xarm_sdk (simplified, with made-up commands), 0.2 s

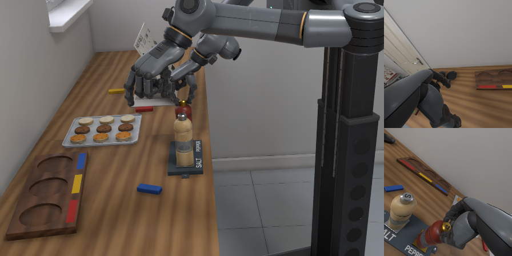R 427 -99 1034, -1 -1 -100, 97 -25 0, 21, tips 17 28 124, 25 67 126, 6 64 125, -14 43 56. L 600 338 1221, 7 -19 -98, -91 -42 1, 46, tips 17 -4 124, 27 -88 125, 6 -44 75, -13 -40 66. Base. Camera 751 1391 1610, -21 -89 -41, -97 25 -6
right.set_servo_cartesian([426.5, -98.6, 1033.8, -179.8, 0.7, 75.4])
right.set_gripper_position(189)
right.move_thumb(16.9, 27.8, 123.8)
right.move_index(25.3, 67.1, 125.7)
right.move_middle(5.6, 64.4, 124.6)
right.move_ring(-13.5, 42.7, 56.4)
left.set_servo_cartesian([600.2, 337.6, 1221.1, 179.1, -11.9, -65.2])
left.set_gripper_position(406)
left.move_thumb(16.7, -3.5, 123.6)
left.move_index(27.3, -88.0, 124.9)
left.move_middle(5.6, -43.7, 74.8)
left.move_ring(-13.1, -40.4, 66.4)
base.move(0.0, 0.0, 0.0)

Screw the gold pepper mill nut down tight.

right.set_servo_cartesian([427.7, -98.8, 1033.7, -179.9, 0.3, 98.9])
right.set_gripper_position(245)
right.move_thumb(16.9, 23.8, 123.8)
right.move_index(25.3, 71.1, 125.7)
right.move_middle(5.6, 69.4, 124.6)
right.move_ring(-13.4, 42.4, 56.7)
left.set_servo_cartesian([600.3, 337.3, 1221.4, 179.1, -11.9, -65.1])
left.set_gripper_position(404)
left.move_thumb(16.7, -3.2, 123.6)
left.move_index(27.3, -87.7, 124.9)
left.move_middle(5.6, -43.7, 74.9)
left.move_ring(-13.2, -40.4, 66.5)
base.move(-0.1, 0.0, 0.0)
